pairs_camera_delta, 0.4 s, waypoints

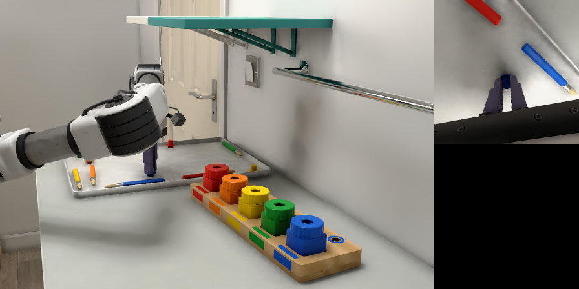R -166 57 1231, -2 97 26, -27 24 -93, 13. Base. Camera 402, 1 -97 -26

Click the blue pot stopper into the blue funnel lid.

position x=+13 y=-15 z=-40 grip=-5 | base forward=+0 left=+0 turn_left=+0.0
